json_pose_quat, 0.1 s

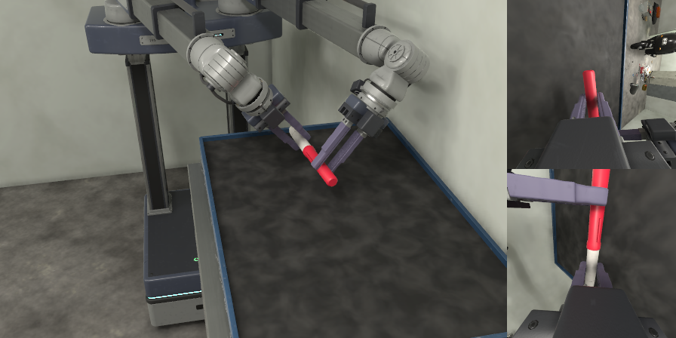R 790 184 1033, -21 61 -76, 8 -76 -64, 19. L 899 206 1031, 9 -63 -77, 7 -77 64, 21. Camera 1750 -51 1566, -85 12 -52, 16 99 -3
{"right": {"position": [0.790, 0.184, 1.033], "rotation": [0.335, -0.935, -0.074, 0.087], "gripper": 0.019}, "left": {"position": [0.899, 0.206, 1.031], "rotation": [0.339, 0.939, 0.047, 0.030], "gripper": 0.021}}

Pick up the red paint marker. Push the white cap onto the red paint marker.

{"right": {"position": [0.801, 0.186, 1.033], "rotation": [0.334, -0.936, -0.073, 0.082], "gripper": 0.000}, "left": {"position": [0.896, 0.205, 1.031], "rotation": [0.339, 0.939, 0.046, 0.027], "gripper": 0.000}}
